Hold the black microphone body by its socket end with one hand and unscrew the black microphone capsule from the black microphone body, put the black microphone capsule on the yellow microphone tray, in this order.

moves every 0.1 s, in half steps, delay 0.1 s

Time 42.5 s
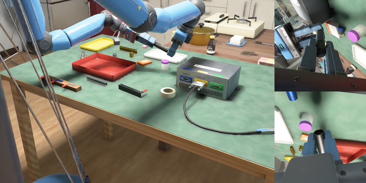C527 R535611562466590528466516407019e502553485 L517601566588541475482576562019e404587530

L498498499396452526500
L498498499398452527500
L500498500398454527500
L500498500398452527500
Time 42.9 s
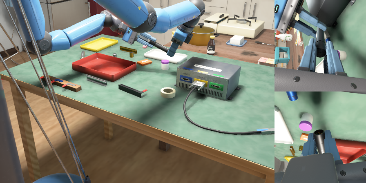C527 R534611562466590528467516407019e501553485 L517601566588541476454587481019e404587530

L500498500398452527500
L498498499398452527500
L498498501398452527500
L498498501398452527500
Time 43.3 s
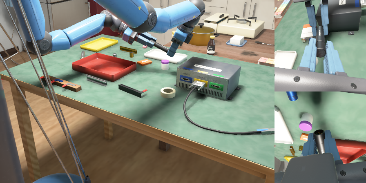C527 R534611562466590528467516407019e501553485 L517601566588541476461533414019e404587530

L496496501400454527500
L496496501415460523500
L496496501436470516500
L496496501463482509500
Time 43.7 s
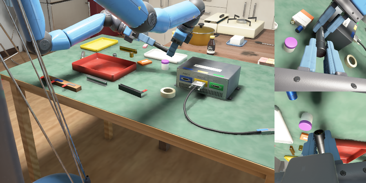C527 R534611562465590528467516407019e501553485 L517601566588541476492463407019e404587530

hold
hold
hold
L500498500501500498513
L502500499505502497500
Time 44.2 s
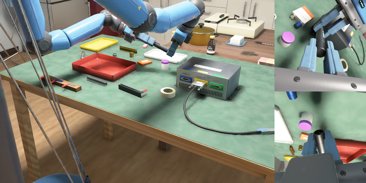C527 R534611562465590528467516407019e501553485 L517600566588541476498453412019e404587530

L502500501527512491500
L500500500554524485500
L499500498576536479500
L499498498594544473500
